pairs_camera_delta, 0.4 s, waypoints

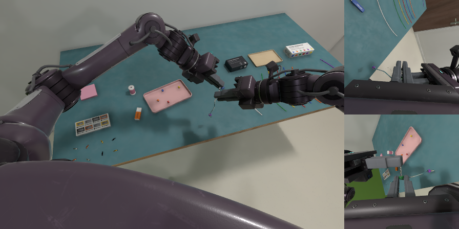R 156 -60 567, -69 1 73, 66 43 62, 12. L 159 -104 584, 77 42 48, 56 -9 -82, 3. Camera 1475, 0 -51 -86

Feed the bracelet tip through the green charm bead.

R: position x=-3 y=+10 z=-3 rotation rx=+0.0 ry=-0.1 rz=-0.1 grip=-3 | L: position x=+0 y=+0 z=+0 rotation rx=+0.1 ry=+0.1 rz=-0.1 grip=-3
